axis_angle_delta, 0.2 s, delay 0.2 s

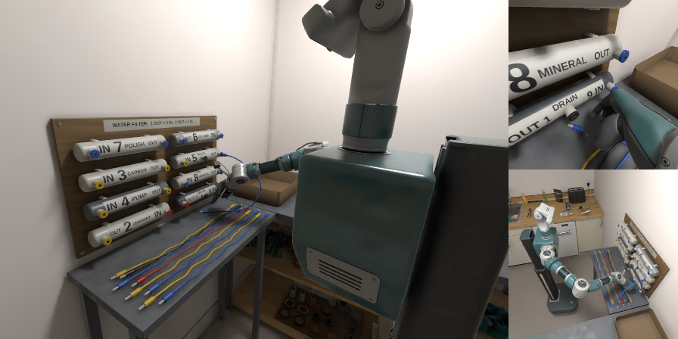R 720 -278 70, 38 39 -84, 68 -74 -4, 12, tips 15 28 125, 15 66 126, 6 44 74, -9 40 66, -22 39 59. Base. Camera -34 412 505, 58 -77 -27, -79 -61 5

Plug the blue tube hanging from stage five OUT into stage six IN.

position: 1.5 1.3 -2.3; rotation: -0.60 -0.49 -0.63 1.1; thumb: 0.0 0.0 0.0; index: 0.0 0.0 0.0; middle: 0.0 0.0 0.0; ring: 0.0 0.0 0.0; little: 0.0 0.0 0.0
base: 0.0 0.0 0.0
